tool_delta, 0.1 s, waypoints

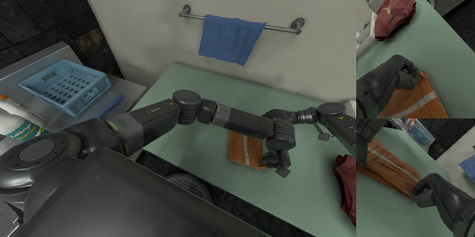R 438 547 306, -20 98 8, -91 -22 36, 0, tips 15 45 122, 21 58 126, 4 54 124, -13 55 122, -28 56 109. L 363 546 125, -17 98 6, -94 -18 30, 3, tips 16 -40 123, 21 -59 125, 4 -58 125, -12 -56 122, -28 -57 109. Base. Head 26 54. Camera 577, -2 83 55, 100 2 0

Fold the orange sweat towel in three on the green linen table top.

R500494499503500499514t500485503i500501499m500505501r500504500l500506500 L501495501503501500513t498510501i500498500m500496499r500495500l500494500 B500500500 E499500
